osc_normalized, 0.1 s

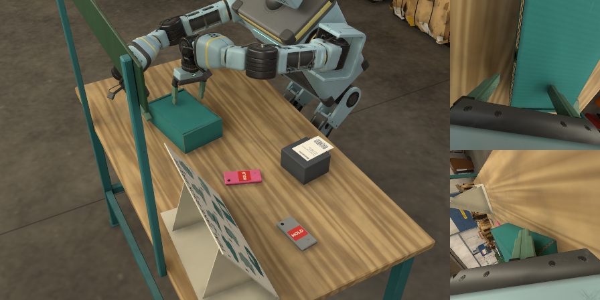R 671 -50 44, -1 82 -58, 2 -58 -82, 0. L 514 -22 82, 16 0 -99, 99 0 16, 100. Base. Camera 1251 1407 1172, -40 -65 -64, -84 55 -3

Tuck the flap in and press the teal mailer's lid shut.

[0.024, -0.028, 0.058, 0.000, 0.000, 0.000, 1.00, 0.001, 0.003, 0.081, 0.000, 0.000, 0.000, -0.81, 0.000, 0.000, 0.000]
